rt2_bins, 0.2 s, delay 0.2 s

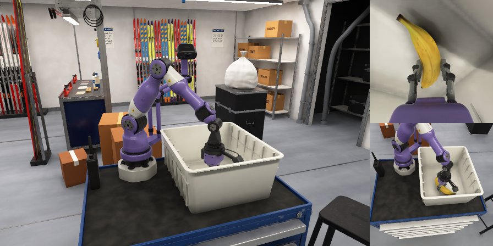R 305 24 29, 0 0 -100, -20 -98 0, 37. Camera 558 -674 491, -44 84 -32, 89 46 0

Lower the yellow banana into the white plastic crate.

0 128 128 128 128 128 128 15
